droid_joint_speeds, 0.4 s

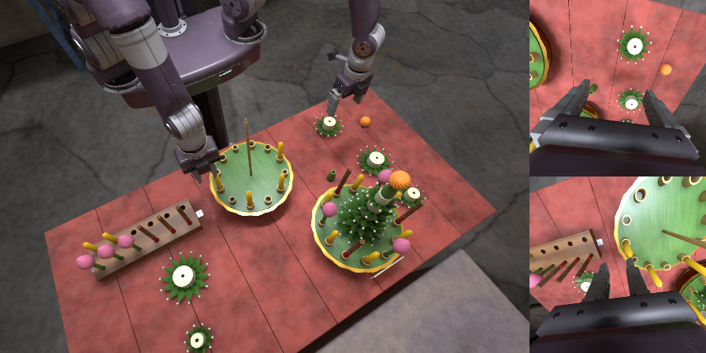R joints -13 28 13 121 0 18 18, 381 -113 1009, 2 0 -100, 8 100 0, 32. L joints 29 29 17 110 0 24 -29, 373 365 1005, 0 0 -100, 0 100 0, 94. Torso joints 814. Base. Camera 766 -149 1662, -40 23 -89, 50 86 0

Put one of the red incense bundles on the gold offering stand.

[0.64, 0.05, 0.03, -0.07, -0.02, -0.05, -0.06, 0.66, 0.00, 0.00, 0.00, 0.00, 0.00, 0.00, -0.01, 0.00, 0.000, 0.000, 0.000, 0.000]
